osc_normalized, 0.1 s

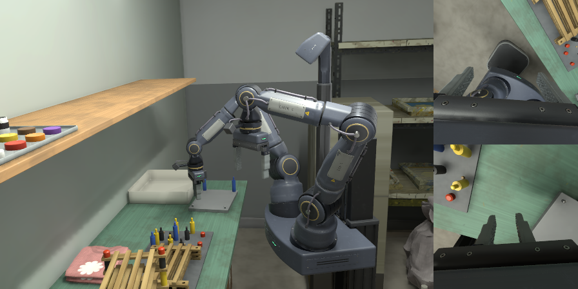R 423 -313 135, 0 -1 -100, 17 -99 1, 33. L 298 242 410, 0 0 -100, 50 -87 0, 110. Base. Camera 556 1429 793, -13 -96 -24, -99 14 -4

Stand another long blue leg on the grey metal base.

[0.084, 0.123, -0.003, 0.000, 0.000, 0.000, 0.39, 0.000, 0.000, 0.000, 0.000, 0.000, 0.000, -1.00, 0.000, 0.000, 0.000]
